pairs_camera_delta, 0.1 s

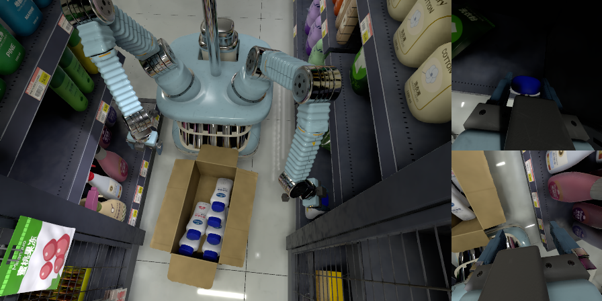R -307 -10 1027, -14 37 92, -97 -22 -6, 94. L 369 184 985, 69 36 63, -10 91 -40, 59. Camera 1312, -3 -40 -92

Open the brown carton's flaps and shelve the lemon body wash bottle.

R: position x=+0 y=+0 z=+0 rotation rx=+0.0 ry=+0.1 rz=+0.0 | L: position x=+0 y=+0 z=+0 rotation rx=+0.1 ry=+0.0 rz=+0.0 grip=+16
